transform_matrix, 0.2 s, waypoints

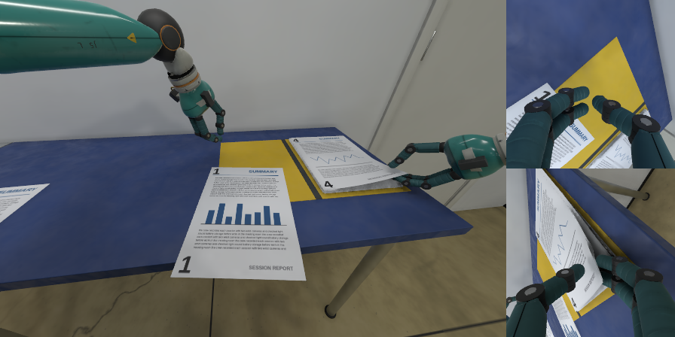R 540 -365 792, 55 50 -67, -48 -47 -74, 13, tips 0 -16 146, 12 14 146, -12 14 147. L 645 101 844, 36 -24 -90, 77 -48 43, 3, tips 0 11 145, 12 -10 147, -12 -10 147. Base. Head 0 35. Camera 196 0 1037, 82 0 -57, 0 -100 0
right matrix: 0.686 -0.479 0.547 0.540 -0.727 -0.468 0.502 -0.365 0.016 -0.742 -0.670 0.792; gripper: 0.013; thumb: 0.000 -0.016 0.146; index: 0.012 0.014 0.146; middle: -0.012 0.014 0.147
left matrix: 0.534 0.767 0.356 0.645 0.845 -0.478 -0.238 0.101 -0.012 0.428 -0.904 0.844; gripper: 0.003; thumb: 0.000 0.011 0.145; index: 0.012 -0.010 0.147; middle: -0.012 -0.010 0.147
base: 0.000 0.000 0.000
head: 0.000 0.611

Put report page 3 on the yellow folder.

right matrix: 0.686 -0.479 0.547 0.538 -0.727 -0.468 0.502 -0.367 0.016 -0.742 -0.670 0.792; thumb: 0.000 -0.016 0.145; index: 0.012 0.015 0.146; middle: -0.012 0.014 0.146
left middle: -0.012 -0.009 0.146
